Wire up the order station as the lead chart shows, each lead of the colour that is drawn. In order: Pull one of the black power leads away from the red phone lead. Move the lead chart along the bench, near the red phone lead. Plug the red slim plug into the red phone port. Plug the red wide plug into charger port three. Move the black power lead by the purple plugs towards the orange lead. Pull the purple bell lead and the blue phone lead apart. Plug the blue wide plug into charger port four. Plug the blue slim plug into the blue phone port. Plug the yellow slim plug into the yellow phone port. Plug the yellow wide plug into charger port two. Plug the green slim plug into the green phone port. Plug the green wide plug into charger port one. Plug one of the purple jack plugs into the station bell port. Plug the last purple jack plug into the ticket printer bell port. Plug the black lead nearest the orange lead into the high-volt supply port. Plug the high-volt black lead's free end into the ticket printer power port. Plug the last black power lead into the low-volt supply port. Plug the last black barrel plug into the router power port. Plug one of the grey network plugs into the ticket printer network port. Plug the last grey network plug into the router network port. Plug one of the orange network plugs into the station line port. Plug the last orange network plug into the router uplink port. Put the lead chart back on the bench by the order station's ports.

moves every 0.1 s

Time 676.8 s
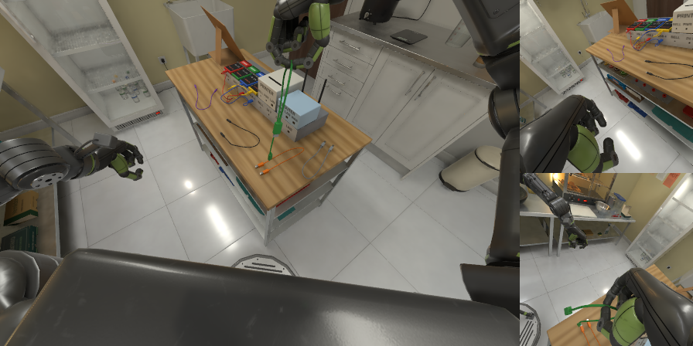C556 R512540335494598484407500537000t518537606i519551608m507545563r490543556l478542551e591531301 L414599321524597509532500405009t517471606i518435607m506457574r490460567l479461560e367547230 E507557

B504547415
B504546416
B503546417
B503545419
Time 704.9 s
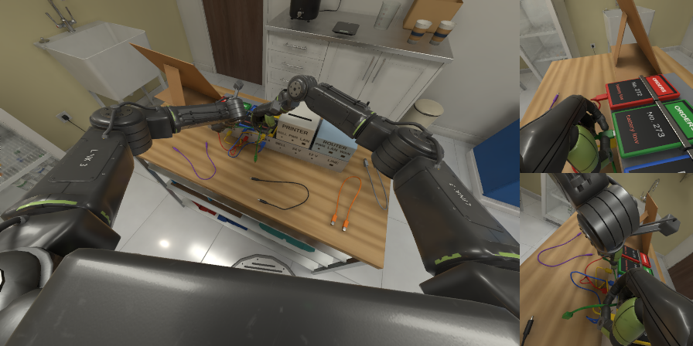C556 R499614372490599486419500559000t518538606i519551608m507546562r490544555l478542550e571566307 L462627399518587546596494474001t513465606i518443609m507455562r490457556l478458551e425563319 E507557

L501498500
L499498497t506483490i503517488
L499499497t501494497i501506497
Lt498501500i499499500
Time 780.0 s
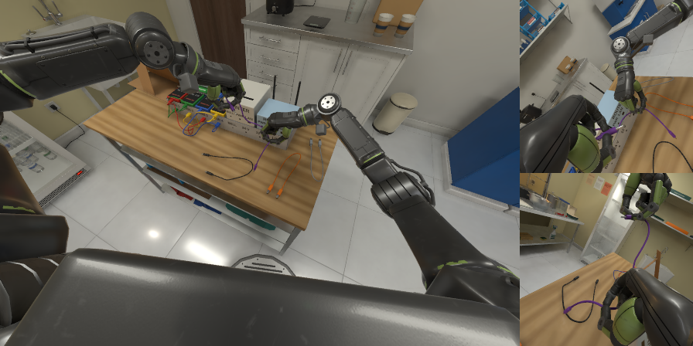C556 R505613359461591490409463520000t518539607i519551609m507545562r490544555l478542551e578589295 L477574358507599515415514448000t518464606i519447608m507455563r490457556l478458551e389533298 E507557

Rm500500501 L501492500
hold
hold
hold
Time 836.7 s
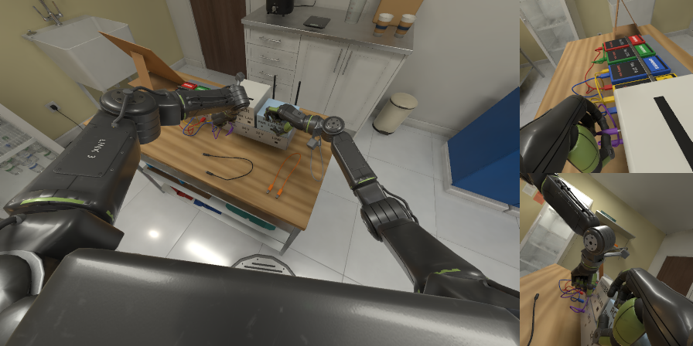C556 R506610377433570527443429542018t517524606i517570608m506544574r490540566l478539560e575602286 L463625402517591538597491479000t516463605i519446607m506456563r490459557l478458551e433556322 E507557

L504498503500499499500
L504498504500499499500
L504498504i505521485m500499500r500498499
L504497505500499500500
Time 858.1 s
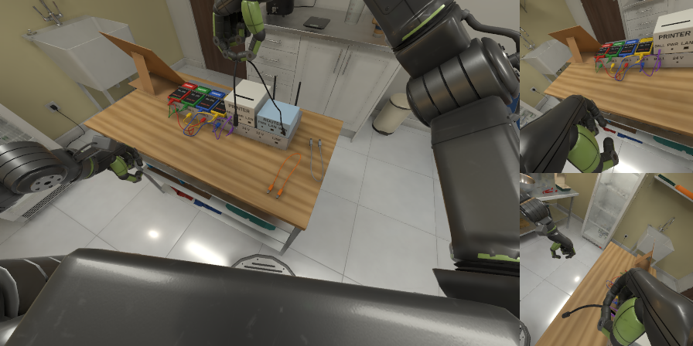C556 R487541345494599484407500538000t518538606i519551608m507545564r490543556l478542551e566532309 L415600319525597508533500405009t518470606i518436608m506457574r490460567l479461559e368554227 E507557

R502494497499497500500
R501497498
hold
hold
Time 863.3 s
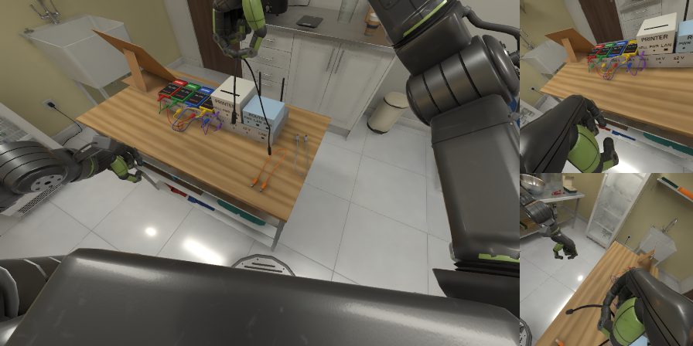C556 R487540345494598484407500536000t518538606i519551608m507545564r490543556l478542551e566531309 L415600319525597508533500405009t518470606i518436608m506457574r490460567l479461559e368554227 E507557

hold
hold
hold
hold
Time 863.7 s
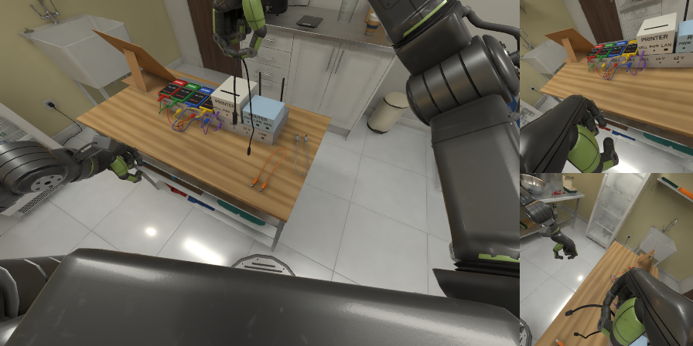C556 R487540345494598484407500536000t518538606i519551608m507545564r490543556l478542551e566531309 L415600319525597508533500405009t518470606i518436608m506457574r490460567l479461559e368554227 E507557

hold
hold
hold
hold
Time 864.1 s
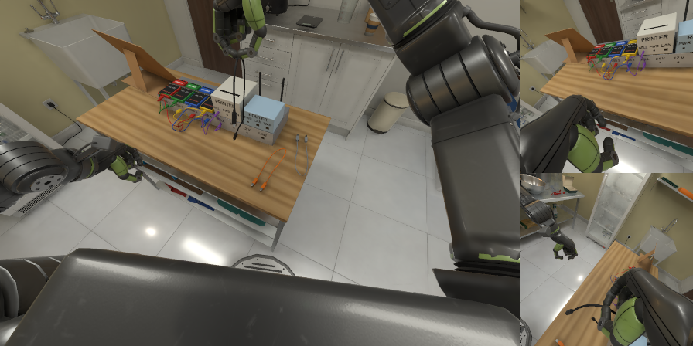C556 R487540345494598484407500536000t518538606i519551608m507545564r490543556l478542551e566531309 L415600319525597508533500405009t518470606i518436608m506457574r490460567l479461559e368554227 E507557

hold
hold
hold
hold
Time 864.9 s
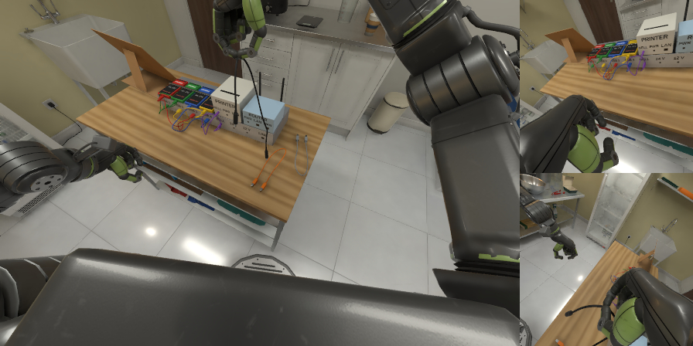C556 R487540345494598484407500536000t518538606i519551608m507545564r490543556l478542551e566531309 L415600319525597508533500405009t518470606i518436608m506457574r490460567l479461559e368554227 E507557

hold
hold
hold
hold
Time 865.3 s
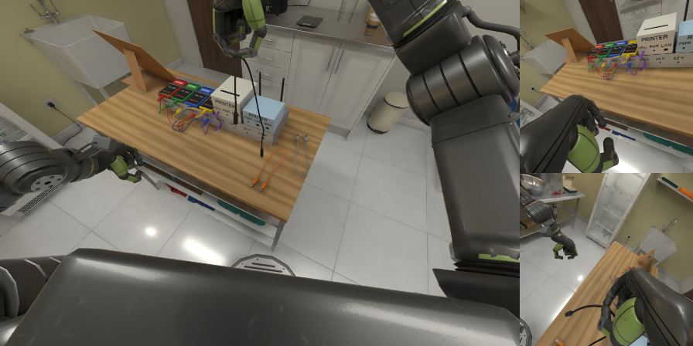C556 R487540345494598484407500536000t518538606i519551608m507545564r490543556l478542551e566531309 L415600319525597508533500405009t518470606i518436608m506457574r490460567l479461559e368554227 E507557

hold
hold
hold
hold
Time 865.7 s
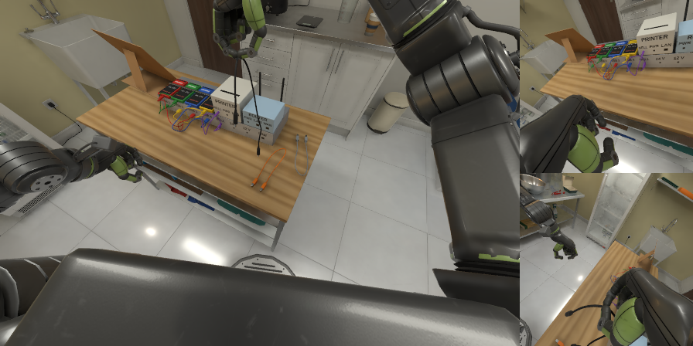C556 R487540345494598484407500536000t518538606i519551608m507545564r490543556l478542551e566531309 L415600319525597508533500405009t518470606i518436608m506457574r490460567l479461559e368554227 E507557

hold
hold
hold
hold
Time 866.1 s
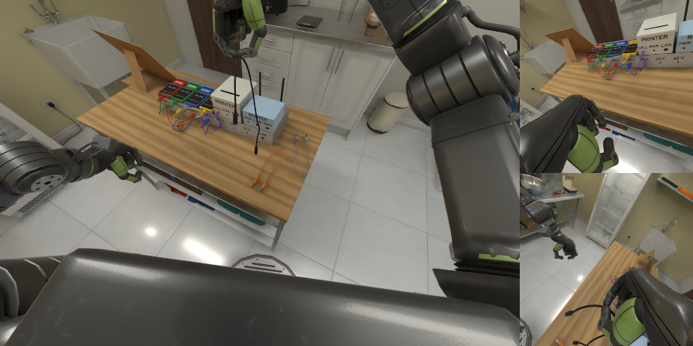C556 R487540345494598484407500536000t518538606i519551608m507545564r490543556l478542551e566531309 L415600319525597508533500405009t518470606i518436608m506457574r490460567l479461559e368554227 E507557

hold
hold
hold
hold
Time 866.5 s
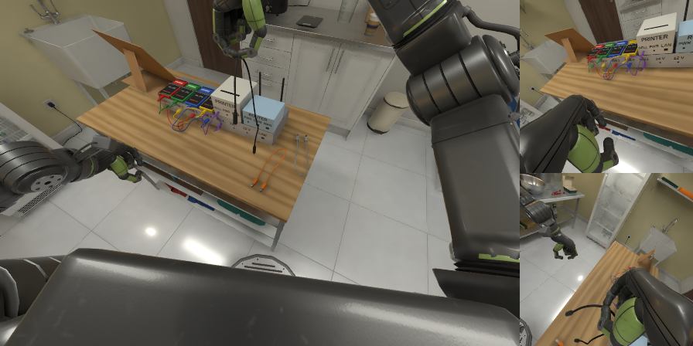C556 R487540345494598484407500536000t518538606i519551608m507545564r490543556l478542551e566531309 L415600319525597508533500405009t518470606i518436608m506457574r490460567l479461559e368554227 E507557

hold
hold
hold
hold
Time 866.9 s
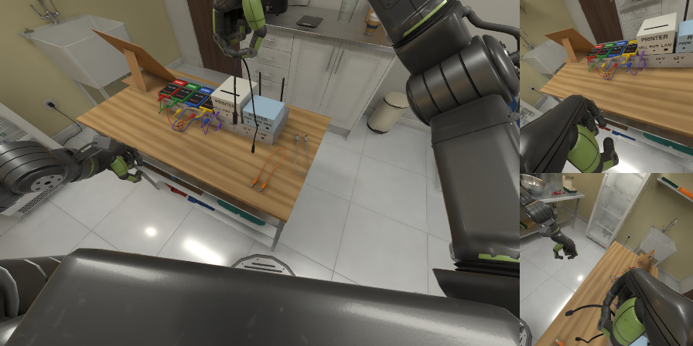C556 R487540345494598484407500536000t518538606i519551608m507545564r490543556l478542551e566531309 L415600319525597508533500405009t518470606i518436608m506457574r490460567l479461559e368554227 E507557

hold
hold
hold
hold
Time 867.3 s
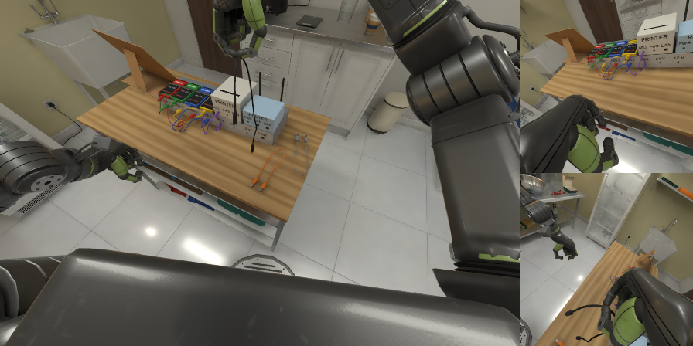C556 R487540345494598484407500536000t518538606i519551608m507545564r490543556l478542551e566531309 L415600319525597508533500405009t518470606i518436608m506457574r490460567l479461559e368554227 E507557

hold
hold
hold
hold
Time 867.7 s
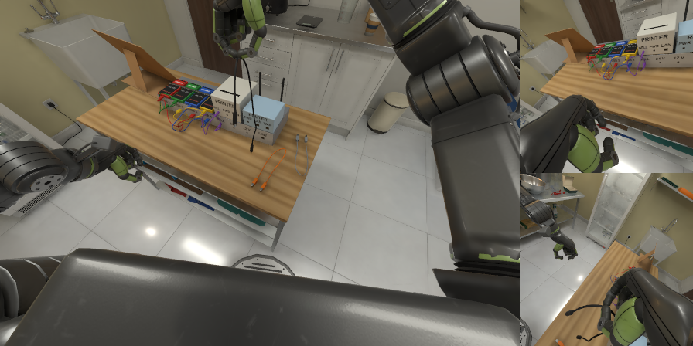C556 R487540345494598484407500536000t518538606i519551608m507545564r490543556l478542551e566531309 L415600319525597508533500405009t518470606i518436608m506457574r490460567l479461559e368554227 E507557

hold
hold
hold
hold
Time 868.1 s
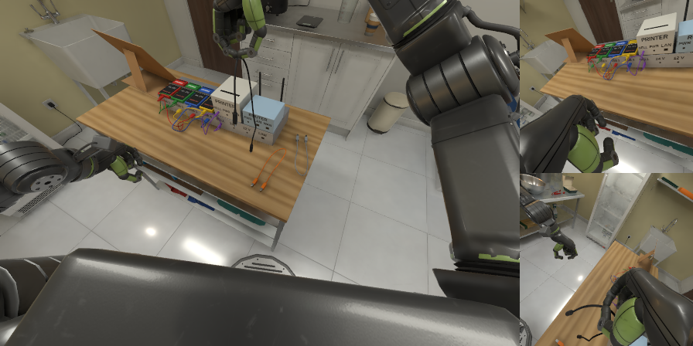C556 R487540345494598484407500536000t518538606i519551608m507545564r490543556l478542551e566531309 L415600319525597508533500405009t518470606i518436608m506457574r490460567l479461559e368554227 E507557

L502501501500504504500t500503500i500498500
L504503504499508509500
L506505508498511515500
L507506510498514518500
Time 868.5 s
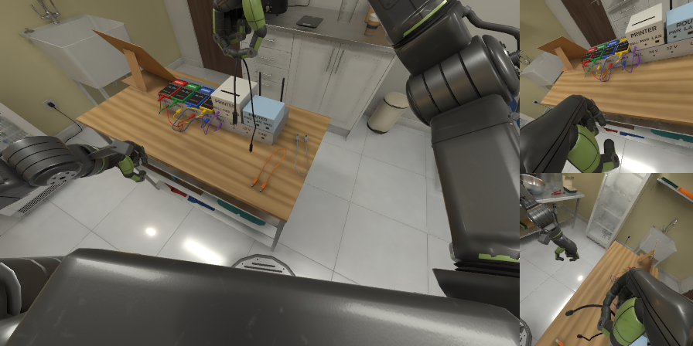C556 R487540345494599484407500536000t518538606i519551608m507545564r490543556l478542551e566531309 L416602322509599504520502402012t518473606i518434608m506457574r490460567l479461559e367552235 E507557

L509507511499517520500
L511508511499518521500
L513508512499518522500
L516508513499519521500
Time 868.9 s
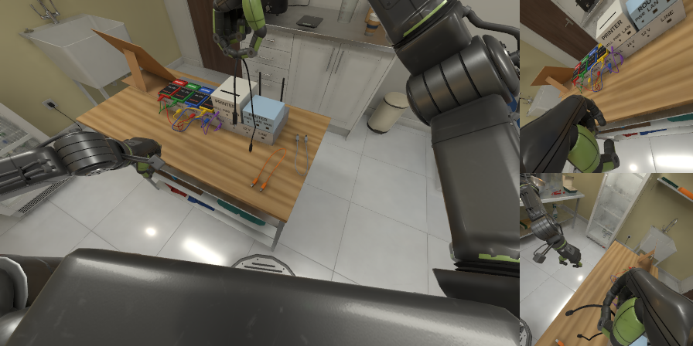C556 R487540345494598484407500536000t518538606i519551608m507545564r490543556l478542551e566531309 L419606328479598504492502400013t518473606i518434608m506457574r490460567l479461559e366549252 E507557

L519508513500520520500
L523508513501520520500
L527507512502520519500
L531506511503520519500e521498551
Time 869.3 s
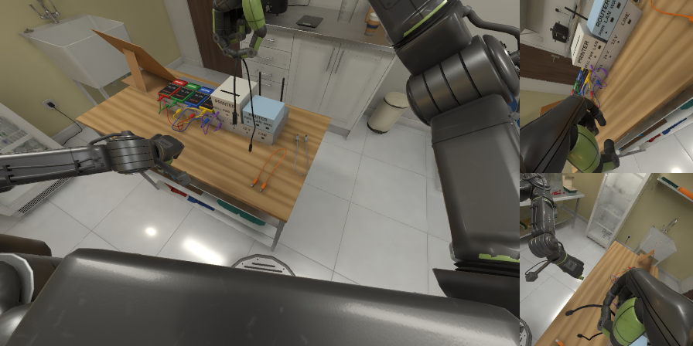C556 R487540345494598484407500536000t518538606i519551608m507545564r490543556l478542551e566531309 L428609334454587515462496407013t518473606i518434608m506457574r490460567l479461559e371548273 E507557

L536507510503521518500e527497552
L542506509504522517500
L547506506505522516500
L551505502506521515500
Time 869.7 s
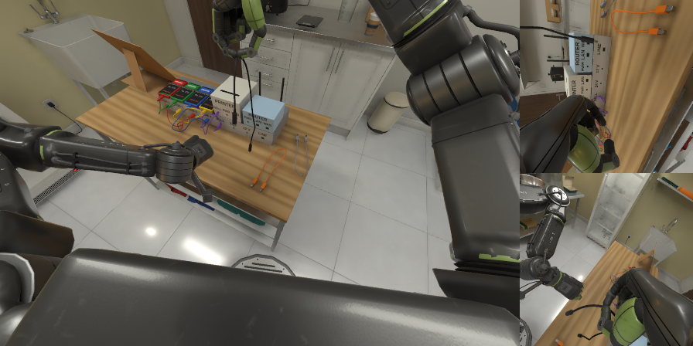C556 R487540345494598484407500536000t518538606i519551608m507545564r490543556l478542551e565531309 L447612339441572538437488424013t518473606i518434608m506457574r490460567l479461559e384549295 E507557

L553504498507520513500
L554503495507519510500e551507538
L553501491507517508500e550505533
L553498487507515507500e553508528
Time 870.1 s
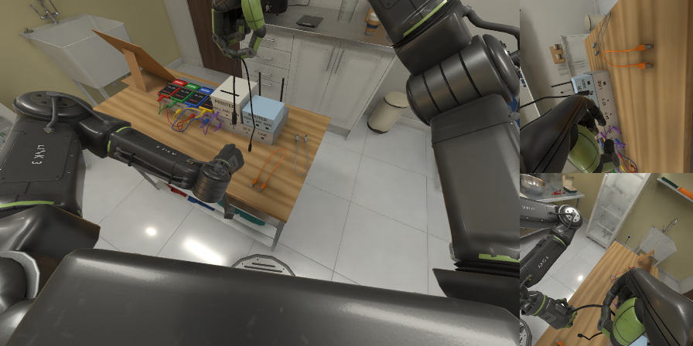C556 R487540345494598484407500536000t518538606i519551608m507545564r490543556l478542551e565531309 L470613337445558560420484442013t518473606i518434608m506457574r490460567l479461559e406552313 E507557

L552497484506514506500e554510522
L549495483506513504500e550509516
L542495488506511503500e542505511
L532495496505509502500e530500506
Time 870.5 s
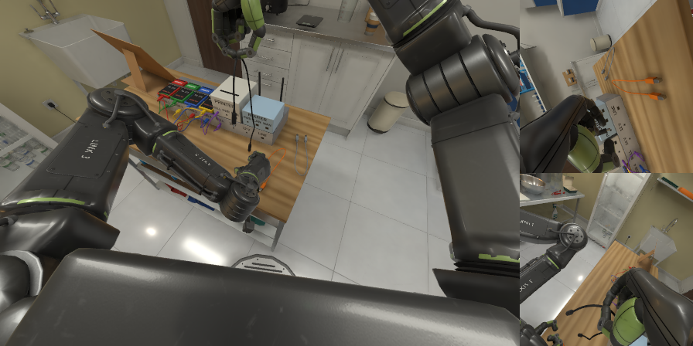C556 R487540345494598484407500536000t518538606i519551608m507545564r490543556l478542551e565531309 L490611333453548574412483455013t518473606i518434608m506457574r490460567l479461559e427556321 E507557

L515497506503506501500
L500498511
L495499509
hold
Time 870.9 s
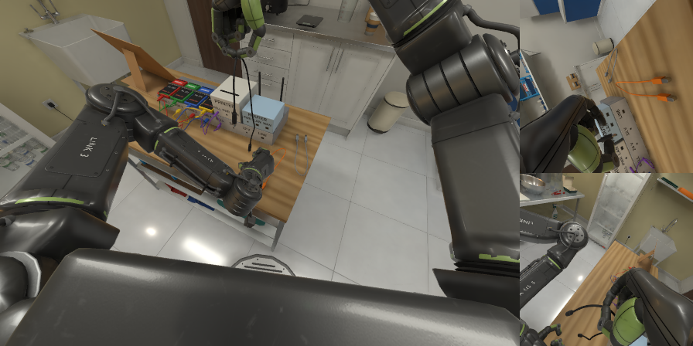C556 R487540345494598484407500536000t518538606i519551608m507545564r490543556l478542551e565531309 L491610337456547576411484458013t518473606i518434608m506457574r490460567l479461559e428554321 E507557

hold
hold
hold
hold
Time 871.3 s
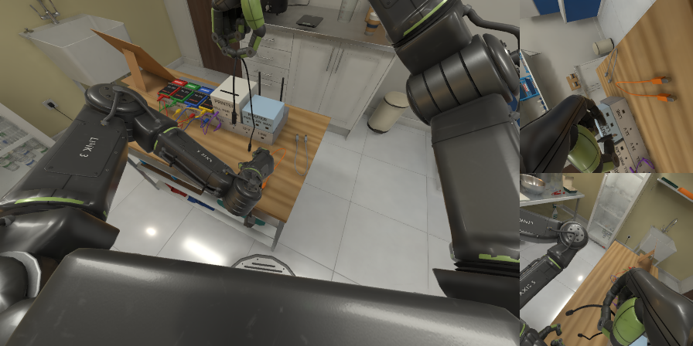C556 R487540345494598484407500536000t518538606i519551608m507545564r490543556l478542551e565531309 L491610337456547577411484458013t518473606i518434608m506457574r490460567l479461559e428554321 E507557

L500498510499500500500i500499500
L500497521498500501500
L500496525498500501500
L500497524498500500500e493490498
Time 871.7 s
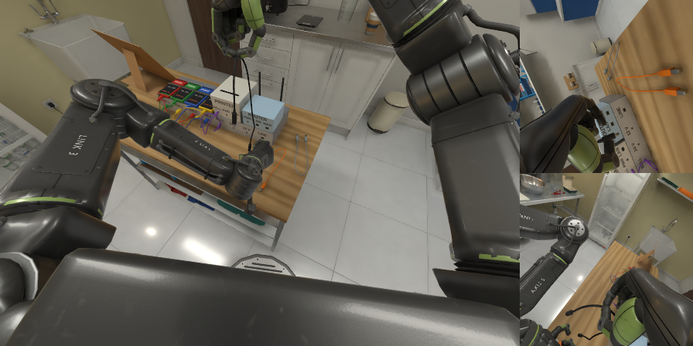C556 R487540345494598484407500536000t518538606i519551608m507545564r490543556l478542551e565531309 L491610345455548575411482459013t518473606i518433608m506457574r490460567l479461559e425551320 E507557

L498498519
L496498514
L496500510
L497500507500500501500
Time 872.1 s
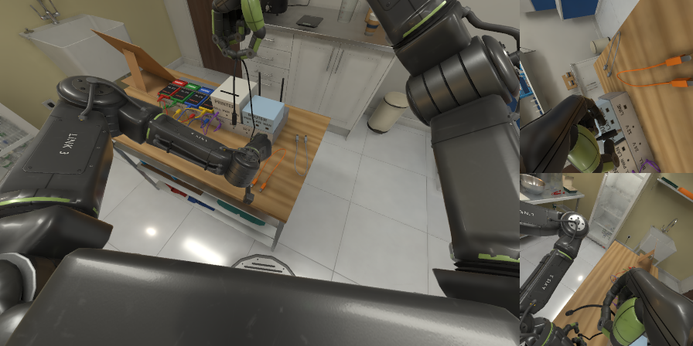C556 R487540345494598484407500536000t518538606i519551608m507545564r490543556l478542551e565531309 L489610352455549575411481459013t518473606i518433608m506457574r490460567l479461559e422549320 E507557

L498499504
L499499501500500500500
L500499499
hold
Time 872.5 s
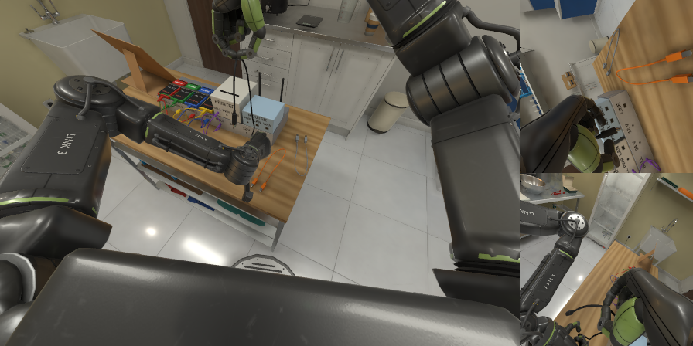C556 R487540345494598484407500536000t518538606i519551608m507545564r490543556l478542551e565531309 L489610353455549575411481459013t518473606i518433608m506457574r490460567l479461559e421549319 E507557

hold
hold
L501499498
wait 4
L500499500t499495500i500505500
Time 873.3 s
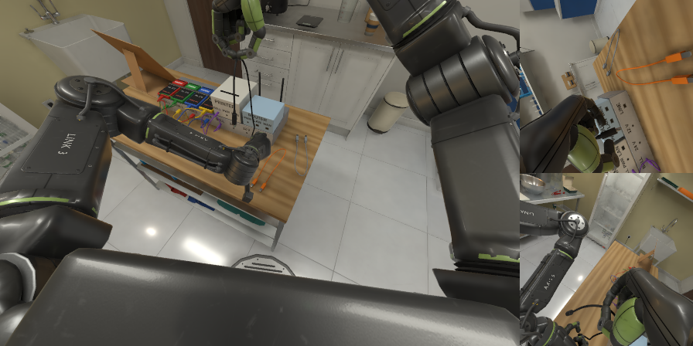C556 R487540345494598484407500536000t518538606i519551608m507545564r490543556l478542551e565531309 L489610352455549575411481459013t518473606i518433608m506457574r490460567l479461559e421549319 E507557

hold
Lt500496500i500505500
Li501505500
Li501505500
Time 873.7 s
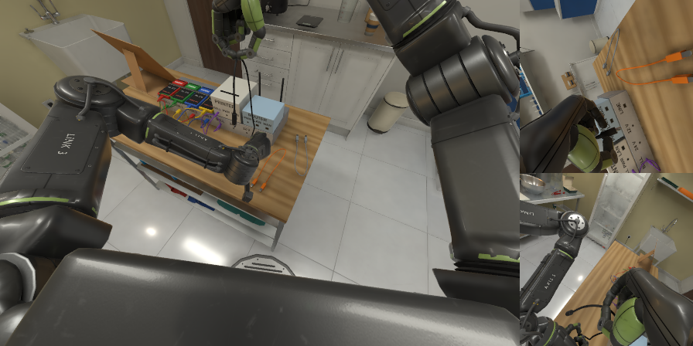C556 R487540345494598484407500536000t518538606i519551608m507545564r490543556l478542551e565531309 L489610353455549575411481459005t517468606i518439608m506457574r490460567l479461559e421549319 E507557

Lt500498500i501505500
Lt500497500i500505500
Lt500496500i500505500
Lt500501500i500501500
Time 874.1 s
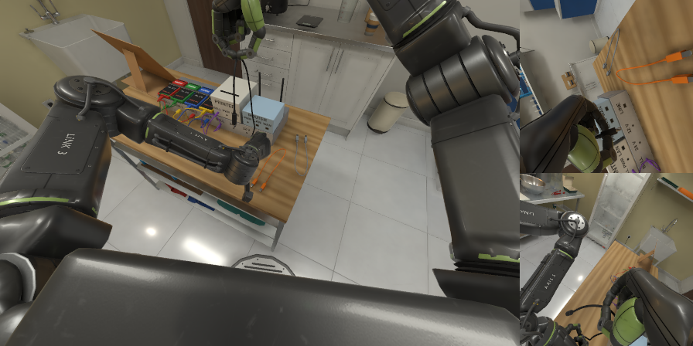C556 R487540345494598484407500536000t518538606i519551608m507545564r490543556l478542551e565531309 L489610353455549575411481459001t517466607i518444609m506457574r490460567l479461559e421549319 E507557

Lt500499499i500502498m500500499r500500499
Lt501496497i501505496m500500497r500500497l501499498
Lt501493496i501506496
Lt501494497m500500497r500500497l501500497
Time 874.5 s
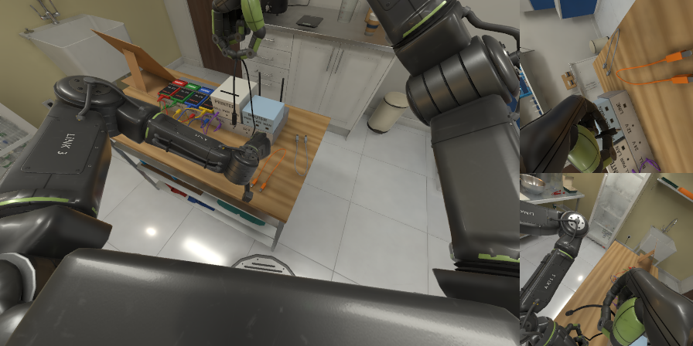C556 R487540345494598484407500536000t518538606i519551608m507545564r490543556l478542551e565531309 L489610353455549575411481459000t518465605i519445607m507457572r490459564l479460558e421549319 E507557

Lt500494498i501506498m500500497r500500497l500500498
Li501507497m500500497r500500497l500500498
Lm500500497r500500497l500500498
Lt501493497m500500497r500500497l500499498
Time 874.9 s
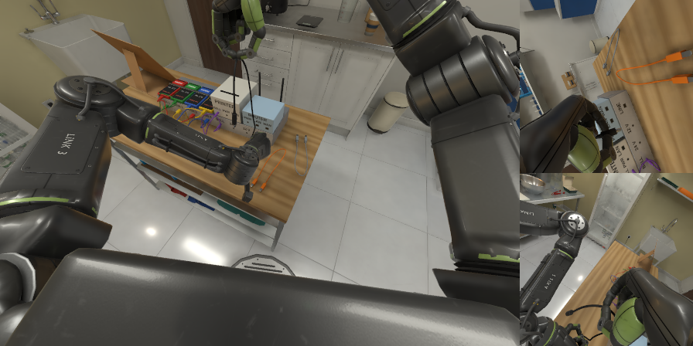C556 R487540345494598484407500536000t518538606i519551608m507545564r490543556l478542551e565531309 L489610353455549575411481459000t517465606i519445608m507457568r490460561l479460555e421549319 E507557

Lt501495498i501505498
Lt500498499i500502499m500500501r500500501l500500501
Lt500501500i500499500m500500502
Lt500504501i500497500
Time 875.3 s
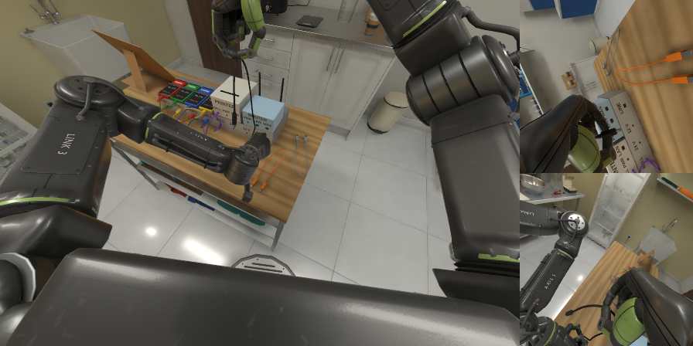C556 R487540345494598484407500536000t518538606i519551608m507545564r490543556l478542551e565531309 L489610353455549575411481459000t517466606i519444608m507457568r490460561l479460555e421549319 E507557

Lt500506501i500495499
Lt500506500i499492499m500500502r500500502l500500502
Lt500501500i499494500m500500504
Lm500500504r500500502
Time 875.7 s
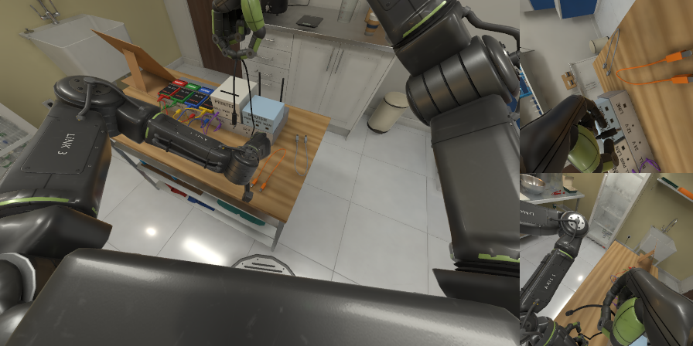C556 R487540345494598484407500536000t518538606i519551608m507545564r490543556l478542551e565531309 L489610353455549575411481459010t517472607i518437607m507457570r490460562l478460556e421549319 E507557

Lm500500503r500500502l500500502
L501499500503501501500r500500502
L501499501505501502500t500495499i500505500m499500502r500500503l501501502
hold
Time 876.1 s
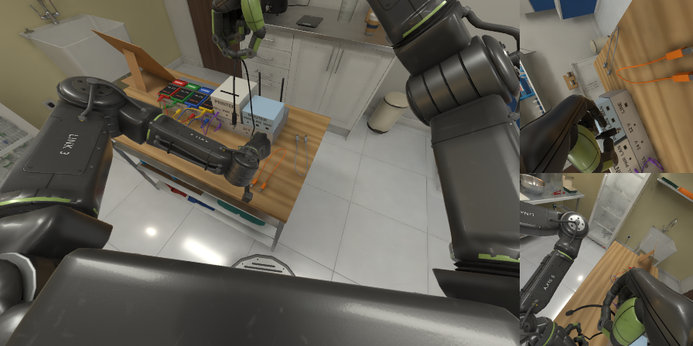C556 R487540345494598484407500536000t518538606i519551608m507545564r490543556l478542551e565531309 L489610353455545577411481459007t517469607i518437608m506457574r490460565l478461559e422550320 E507557

Li501505500
Lt500498500i501505500
Li501505500
Lt500502500i500501499
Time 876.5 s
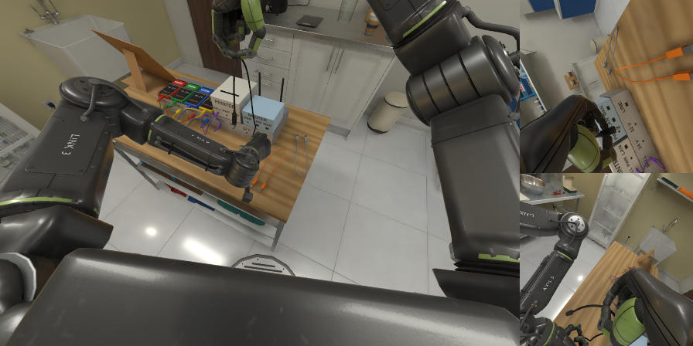C556 R487540345494598484407500536000t518538606i519551608m507545564r490543556l478542551e565531309 L489610353455545577411481459001t517466607i519443609m506457574r490460566l479461559e422550320 E507557

Lt500500499i500502498m500500499r500500499
Lt501497498i501504497m501500497r500500497l500500498
Lt501494497i501506497
Lm500500497r500500497l501500497
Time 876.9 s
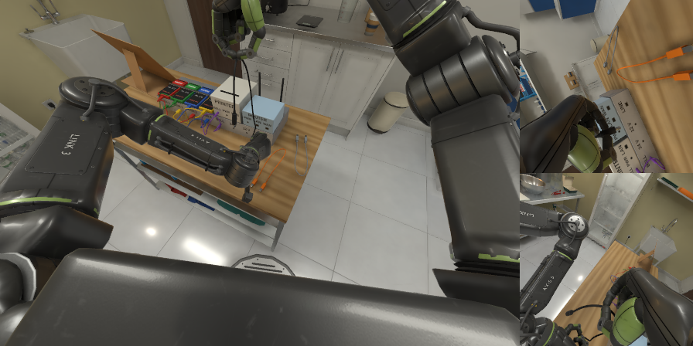C556 R487540345494598484407500536000t518538606i519551608m507545564r490543556l478542551e565531309 L489610353455545577411481459000t518466606i519444607m507457572r490460564l479461558e422550320 E507557

Lt501494498i501506498m500500497r500500497
Lm500500497l501499497
Lt501494497i501506497m500500497r500500497
Lt500493497i500507497m500500497l500500498
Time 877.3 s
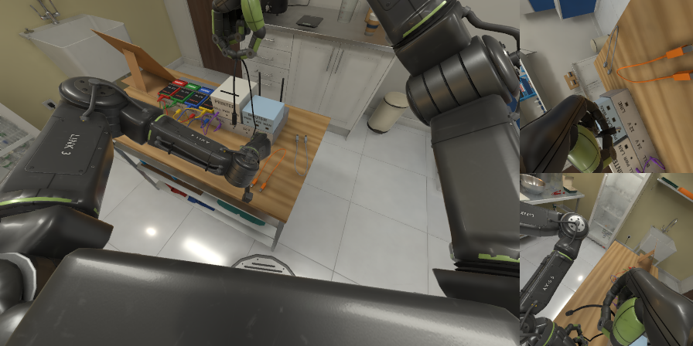C556 R487540345494598484407500536000t518538606i519551608m507545564r490543556l478542551e565531309 L489610353455545577411481459000t518465606i519445608m507457568r491460561l480460555e422550320 E507557

Lm500500497r499500497l500500498
L500499500
Li501507496m500500497r500499498l500499498
hold
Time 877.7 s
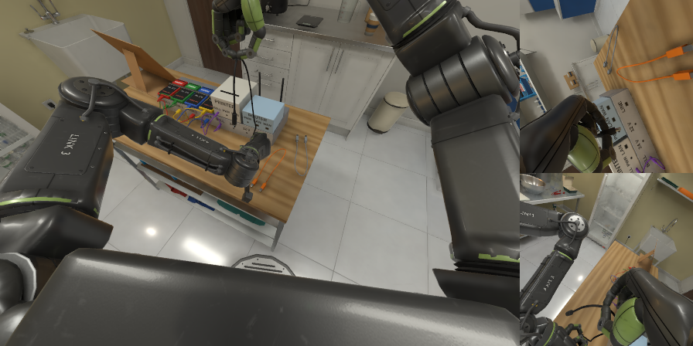C556 R487540345494598484407500536000t518538606i519551608m507545564r490543556l478542551e565531309 L489610354455545577411481459000t517465606i519445608m507457565r490460558l479460552e421550320 E507557

hold
R512502496t501507496i502493495r500499501l500500501 Lt502488494i503512493m500499500r499498499l500499500
R524504494t501510495i502491494 L500499499t503481489i504517488
R535507492t501510494i502490493 L499497499498500499500t503479487i504519486
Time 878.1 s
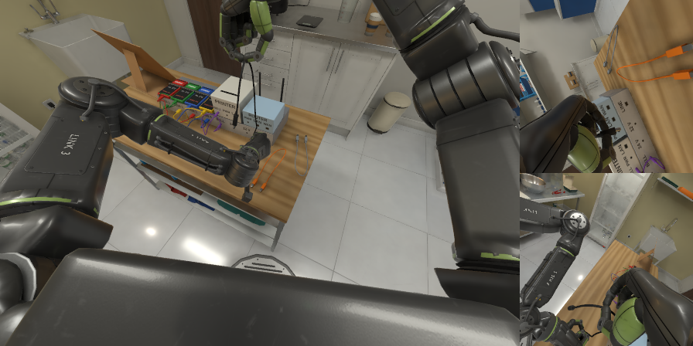C556 R492542344494599484407500536000t518538606i519551608m507545564r490542557l478542552e570533308 L489610354455545577411481459000t517465606i519445608m507456564r490458557l479459552e422550320 E507557

R541511490m500500499r500501499l501500499 L498494498495500496500t503479487m500499499l500499499
R543518490500499501500t501511494i502489493 L497492498493500494500i504519486r500499499
R540523492501498502500t502513492i503487491 L495492498492500493500
R536529493501498502500t502516490i503486489 L494491499491500492500
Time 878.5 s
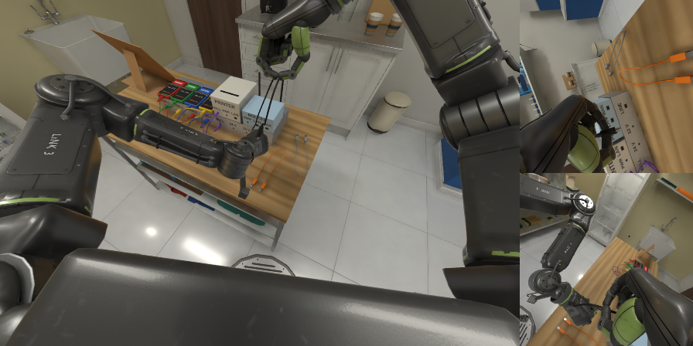C556 R509549341492599485406498535000t518538606i519551608m507545563r490543556l478541551e586543304 L487608353459555572410485460000t517464606i519445608m507455563r490457556l478458551e415547317 E507557

R532534494500497502500t502515491i503486490e531527484 L493491499489500492500
R530536495501497503500t501511494i502490493m500501499r500500499l500501500 L492489498488500491500e475487488
R528537495501497504500 L492487498487500490500e474487486
R523539498501496504500 L492486500487500489500e475487485
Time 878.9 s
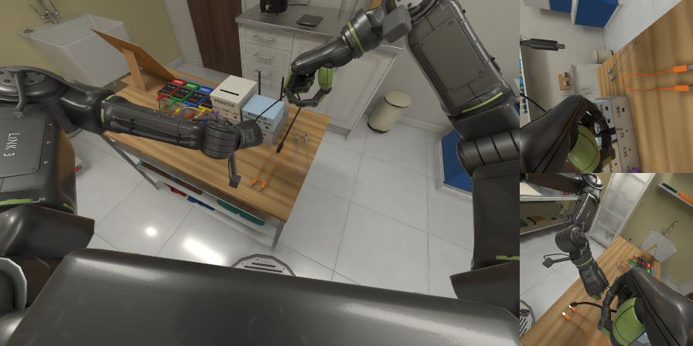C556 R522564339488598486405493531000t518538607i520551608m507545562r490543556l478542551e599555296 L484603352468572561408490463000t517464606i519445608m507455563r490457556l478458551e404541312 E507557

R516543502501496505500m500500501 L491485501487500489500
R506545507502497506500 L491484501487500490500
R497545510502497507500 L492484501487500490500
R492544512502497507500 L492481503488500490500
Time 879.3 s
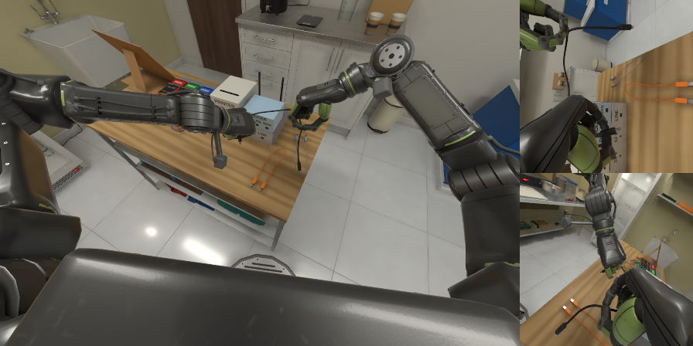C556 R525584341480597487405484525000t518538607i520551608m507545563r490543556l478542551e602568291 L481598353480587546407498464000t517464606i519445608m507455563r490457556l478458551e395537305 E507557

R488542513502497507500 L493478504488500490500
R485536514502498507500 L494477504488500490500
R484531515502499507500e484517503 L494478504489500491500
R482525515502499506500 L495479504490500492500
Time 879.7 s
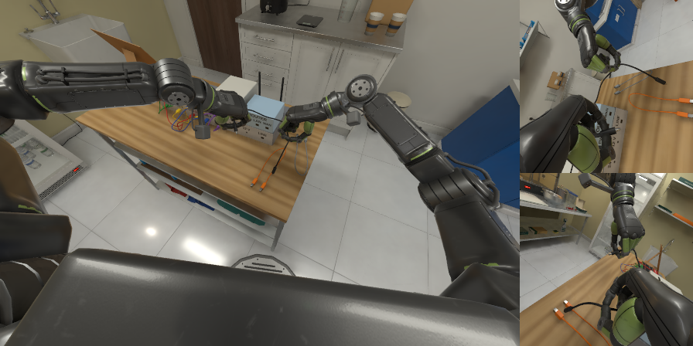C556 R519601348470595488406473521000t518538606i520551608m507546563r490543556l478542551e596579291 L479589354494595530407505464000t517464606i519445608m507455563r490457556l478458551e390534300 E507557

R479520515502500505500t501513493i502488492 L497480503491500493500
R478518515502500505500t501512493 L497481503493500495500
R478516515502500505500i502489492 L498481503495500496500
R481512512501501504500t501511494i502490493 L499482502495500496500
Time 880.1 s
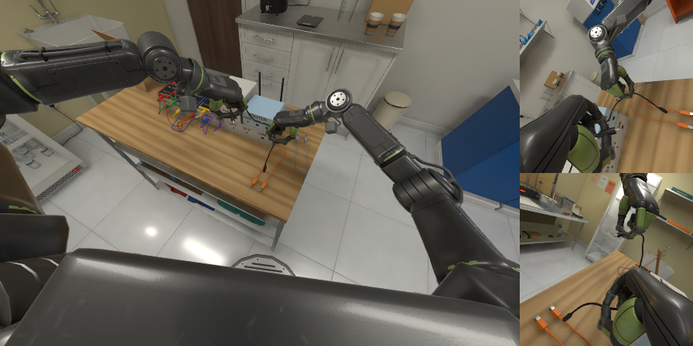C556 R509610355463592490408466519000t518538607i519551608m507545563r490543556l478542551e586584294 L478581356502598520408510463000t517464606i519445608m507455563r490457556l478458551e389533299 E507557

R486509509501501503500t502513492i503488491 L500484502496499497500e502496501
R494504505t501512493 L501490501498494498500e502493500
R499500500t501511494i502490493 L501494500499488498500e500493498
L500496500498482497500e499493497
